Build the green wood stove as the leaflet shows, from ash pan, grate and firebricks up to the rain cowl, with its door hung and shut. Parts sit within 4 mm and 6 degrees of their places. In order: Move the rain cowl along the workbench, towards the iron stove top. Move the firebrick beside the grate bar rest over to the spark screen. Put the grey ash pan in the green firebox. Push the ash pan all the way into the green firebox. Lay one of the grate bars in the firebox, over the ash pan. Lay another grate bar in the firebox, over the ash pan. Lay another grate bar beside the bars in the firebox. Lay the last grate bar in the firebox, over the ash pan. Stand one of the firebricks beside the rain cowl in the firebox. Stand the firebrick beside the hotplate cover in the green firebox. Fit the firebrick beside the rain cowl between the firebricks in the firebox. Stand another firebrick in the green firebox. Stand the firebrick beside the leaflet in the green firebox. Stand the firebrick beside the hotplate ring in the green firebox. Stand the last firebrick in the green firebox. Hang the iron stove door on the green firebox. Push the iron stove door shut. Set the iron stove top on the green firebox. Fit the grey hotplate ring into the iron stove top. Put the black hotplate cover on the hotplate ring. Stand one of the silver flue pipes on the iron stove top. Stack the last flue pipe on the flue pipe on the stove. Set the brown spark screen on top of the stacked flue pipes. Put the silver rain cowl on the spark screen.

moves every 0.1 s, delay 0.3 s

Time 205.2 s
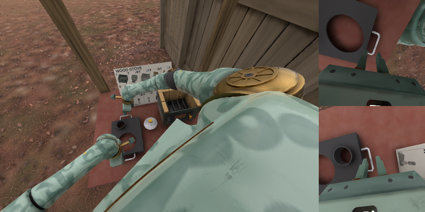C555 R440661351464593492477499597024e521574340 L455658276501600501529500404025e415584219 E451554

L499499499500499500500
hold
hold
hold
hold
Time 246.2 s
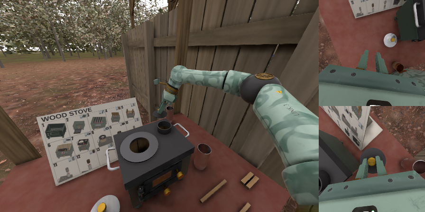C529 R503573376457590501502500600023e578525324 L430562258499594534600500502022e378528193 E471529

R487468457e511480489
R485484449e513485490
R485496446e513490491
R484502444499499500500e510493493
R484504444e505492494
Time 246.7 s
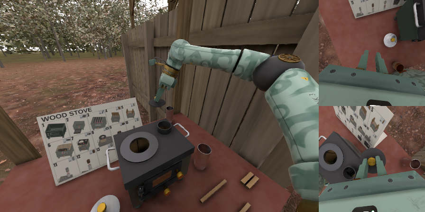C529 R498551362458591503503498600023e580513320 L430562258499594534600500502022e378528193 E471529

R485504443e502490494
R485506443e499488494
R485509446
R487513451
R491518466
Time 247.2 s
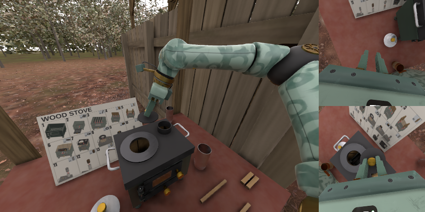C529 R490553333458591502502498600023e584508316 L430562258499594534600500502022e378528193 E471529

R496520483
R499514494
hold
hold
hold
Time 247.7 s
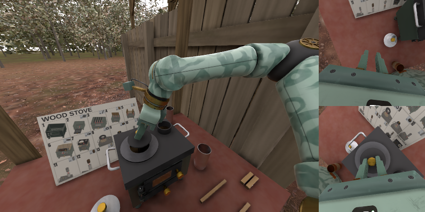C529 R485563315458591502502499600023e581506316 L430563258499594534600500502022e378528193 E471529

R500502498500499501500
R499506497500499502500
R500508497
R500507498
R501506499
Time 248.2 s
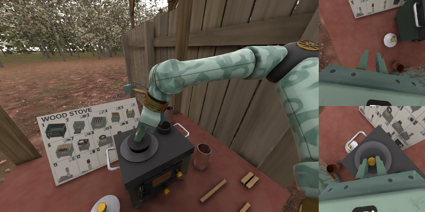C529 R485564315457590501501499600023e581506316 L430563258499594534600500502022e378528193 E471529

R501505499
R501503499
hold
hold
R500499499500500500517
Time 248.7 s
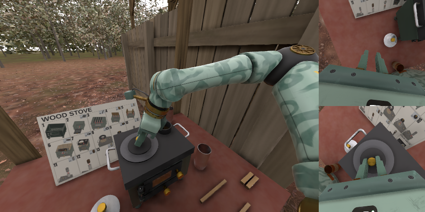C529 R485568314456590501501499600023e581509317 L430563258499594534600500502022e378528193 E471529

R500497499
R501488499e501492495
R501477501501501500500
R501467505501502500500
R503465511501505501505e506497496
R508482524502510502500e510506500
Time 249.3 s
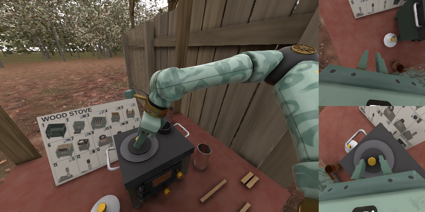C529 R485566314456590501501499600040e581507317 L430562258499594534600500502022e378528193 E471529

R512503537503515502504
R513513543503518502500
R513515543503518503504
R514514542504518503500
R515514543504518503504
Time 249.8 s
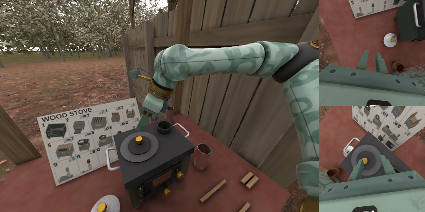C529 R488556324455589510515497599049e585507315 L430563258499594534600500502022e378528193 E471529

R515514543504518503500
R514514543504518503503
R514514543504518503500
R515514543504519503504e501513505
R516514543504518503500
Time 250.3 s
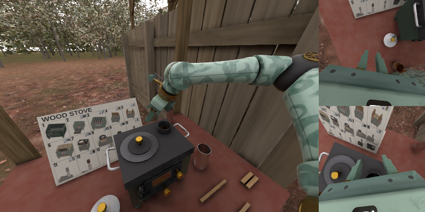C529 R495564348457585529546493588057e590513316 L430563258499594534600500502022e378528193 E471529

R515514543504518503504
R515513543504518503500
R515514542504518503504
R516514542503518503500
R516514542504518503504
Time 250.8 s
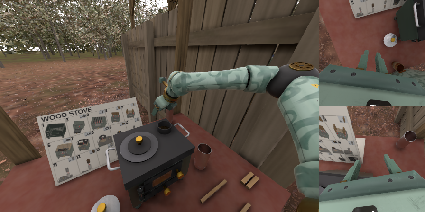C529 R503571370465581547573492568068e589518318 L430562258499594534600500502022e378528193 E471529

R516514543504518503500
R515514542504518503504
R516513542504518503500
R516513541504518503504
R516513541504518503500
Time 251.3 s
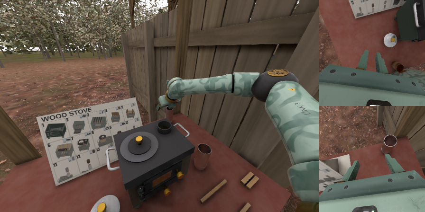C529 R511578393478576561591494540076e583523322 L430562258499594534600500502022e378528193 E471529

R515513540504518502500
R512511533504515502500
R509508524503511502500
R505503513
R502500504501502500503
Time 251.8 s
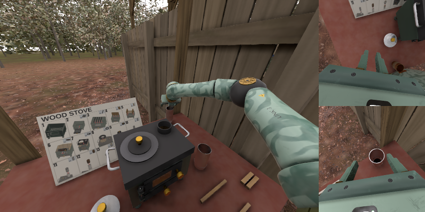C529 R518585414494572569599497511084e570530327 L430562258499594534600500502022e378528193 E471529

hold
hold
hold
hold
R500509500500499501500
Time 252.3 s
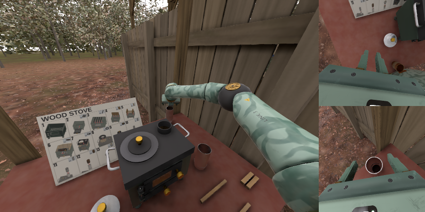C529 R522588422503570571600499497087e564534328 L430562258499594534600500502022e378528193 E471529

R500520500
R501526500501499501500
R501527500
R501525499
R500520499
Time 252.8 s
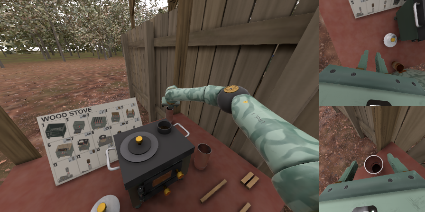C529 R522594423501570571600500498087e564536328 L430562258499594534600500502022e378528193 E471529

R500512499
hold
hold
R500498500500500500460
R500499500500500500460
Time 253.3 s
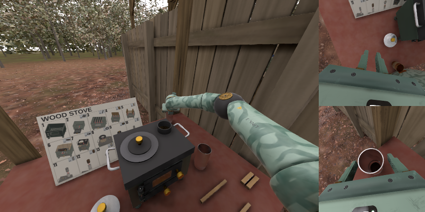C529 R522604423501570572600500499087e563542329 L430562258499594534600500502022e378528193 E471529

R500499500500500500460
R500500499500500500460
R500499499500500500490
R500499499500500500490
R500499499500500500490
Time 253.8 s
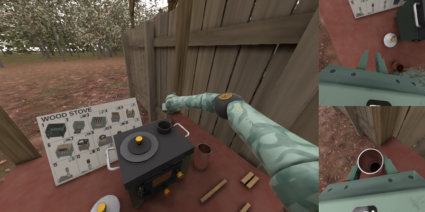C529 R522604423501570572600500499057e563542329 L430562258499594534600500502022e378528193 E471529

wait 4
R500489499
R500477498
R502465489
R505461477
R507459468
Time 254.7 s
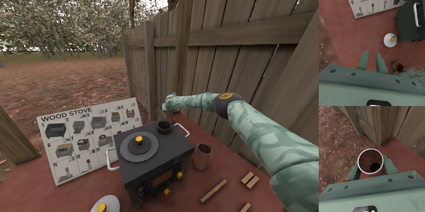C529 R522603422501570572600500499058e563542328 L430562258499594534600500502022e378528193 E471529

R507458464
R507459463
R507459463
R507459462e526480486 Le499500500
R507459462e523481485
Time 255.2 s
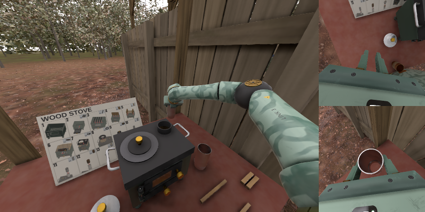C529 R524583410501570572600500499058e578530325 L430562258499594534600500502022e378528193 E471529

R507459462e521483485
R507459463e518483485
R507459463e517485485
R507459462e517492487
R507459462e513494489
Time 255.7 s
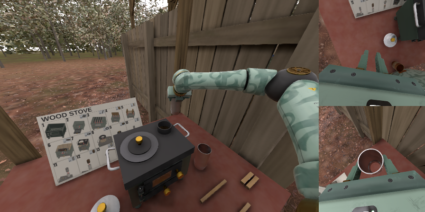C529 R528563390500570572600500499058e592520318 L430562258499594534600500502022e378528193 E471529

R507461465e510495491
R506468472e507495493
R504477480e504497496
R502488490
R500495496
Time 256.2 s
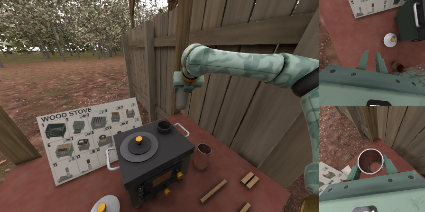C529 R532542371500570571600500499058e600515311 L430562258499594534600500502022e378528193 E471529

R500498499
hold
hold
hold
R500497499 L501498499
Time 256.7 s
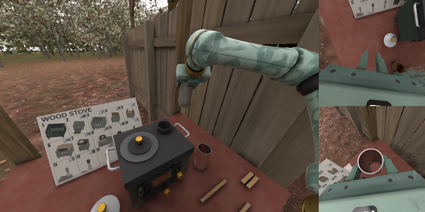C529 R533536366501570572600500499058e601514310 L430562258499594534600500502022e378528193 E471529

R500493498e500497500 L501494499e501494498
R501487498e500493499 L501489498501500500500e502489496
R501481497501500500500e500487498 L501484498e503484495
R501478497e500483497 L500480498e504480495
R500474498e499480496 L500475499e504476496
R500474499e498482497 L500474499e504478497
R500478499e499483497 L500479499e504481497
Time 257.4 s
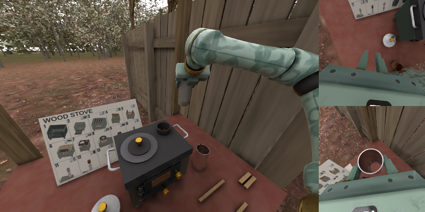C529 R533536366501570571600500499058e600514311 L429562259499594535600500502022e378526193 E471529

R501480499e500483497 L501481499e504481497
R501478498501500501500e500481497 L501480499e504480497
R500475499e499479496 L500477499e504478496
R500477499e499479496 L500478499e504478496
R500480499e499480497 L500480499e504480496
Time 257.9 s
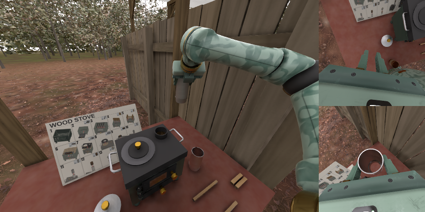C529 R530534371501570572600500499058e597516314 L426560264499594534600500502022e378527196 E471529

R500477499e499479497 L500478500e504478496
R500475499e498478497 L500476500e504476496
R500476499e498478497 L500477499e504476496
R500477499e498478496 L500478499e504477497
R500480499e499481497 L500481499e503481498
